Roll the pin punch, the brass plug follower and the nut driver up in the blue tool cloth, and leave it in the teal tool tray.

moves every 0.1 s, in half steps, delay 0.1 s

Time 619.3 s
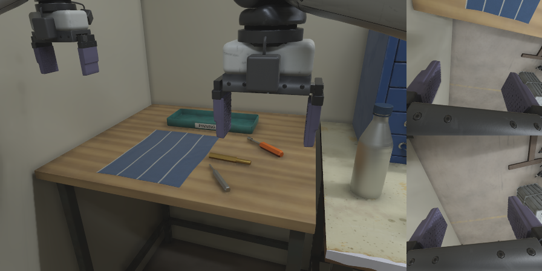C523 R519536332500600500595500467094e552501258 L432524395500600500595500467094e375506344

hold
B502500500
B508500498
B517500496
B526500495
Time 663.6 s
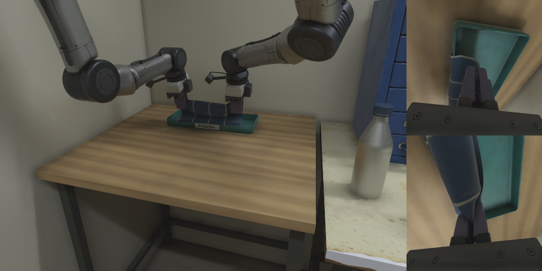C523 R527576485504597525533476591004e558507402 L480576501513597522532475592004e433533420

R516534542516500497500 L516534544513500491500
R510536527512500499500 L510536527511500495500
R505538514 L505536516
R501536508502500500536 L503536508502500498536
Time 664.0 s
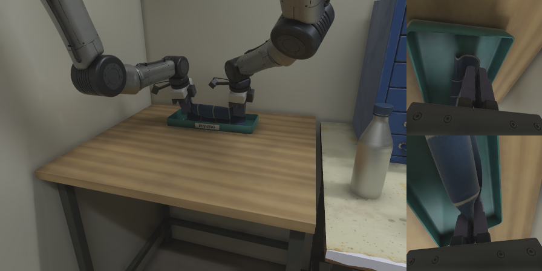C523 R530583494505594535533465588004e550507407 L483583511518594530530466589004e436531426

R502522504 L502522504
hold
hold
hold
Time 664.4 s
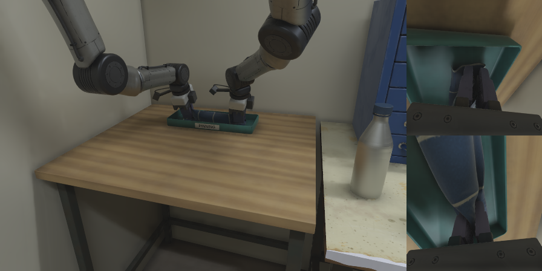C523 R531588495505593536533465588012e545507408 L484588512518593531530465589014e436531427

hold
hold
hold
hold
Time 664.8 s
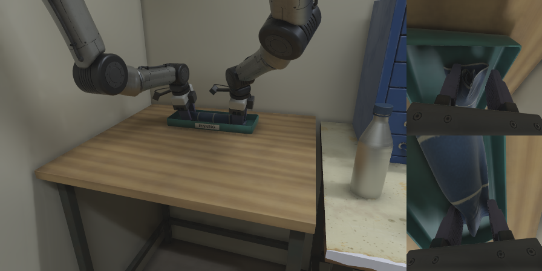C523 R531588495505593536533465588040e545507408 L484588512519593531530465589040e436531427

hold
hold
hold
L502500500
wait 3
R499478492 L495478491
R496454482500500500540 L489452483500500500540
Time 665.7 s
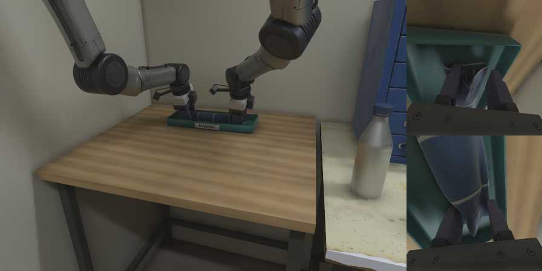C523 R531588495505593536533465588040e546507408 L484588512519593531530465589040e436531427

R497434468496500500540 L487432469496500502540e480510474
R490422459490500501540 L486424461491500505540
R484418452486498501540e560482483 L482420452487502509540
R481424448482498500540 L485424448485502511540
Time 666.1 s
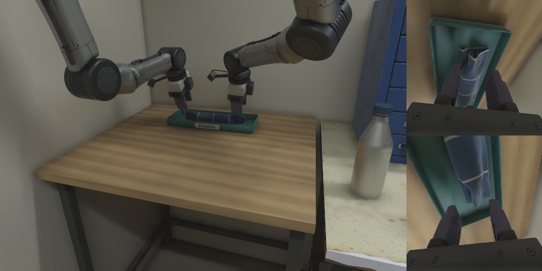C523 R529573488504595532533469589049e558507402 L481573505516595527531469590041e433533422

R482440452484498501537 L486440451487502509540
R483456464488498501500 L489456461489502507535
R490478479 L494476477
hold
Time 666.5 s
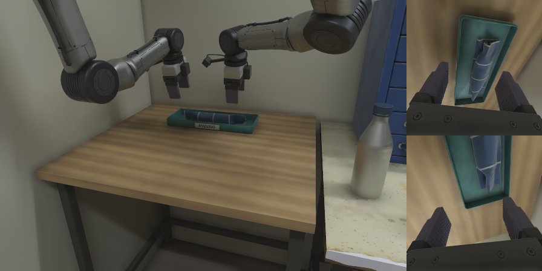C523 R525561479504597522532477592085e566504400 L478561496511598519534478592078e433534418

hold
R500500500
hold
hold
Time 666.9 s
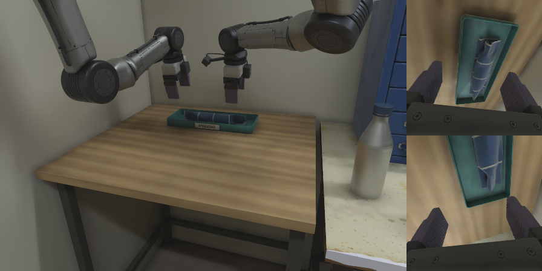C523 R525561479504597522532478592090e566504400 L478560495511598519534479592090e433534418

hold
hold
hold
hold
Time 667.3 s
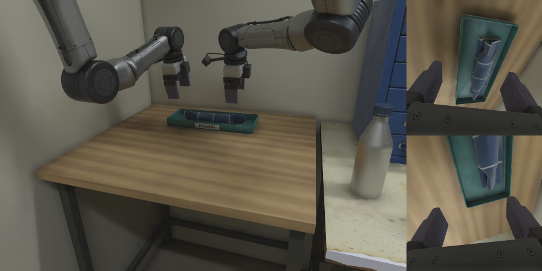C523 R525561479504597522532478592090e566504400 L478560495511598519534479592090e433534418

hold
hold
hold
hold
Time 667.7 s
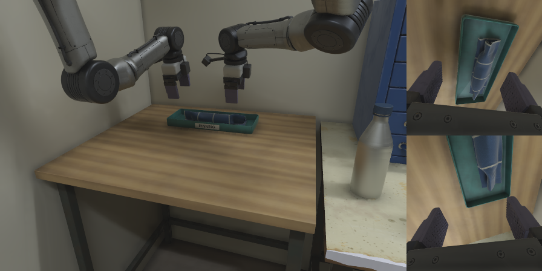C523 R525561479504597522532478592090e566504400 L478560495511598519534479592090e433534418

done
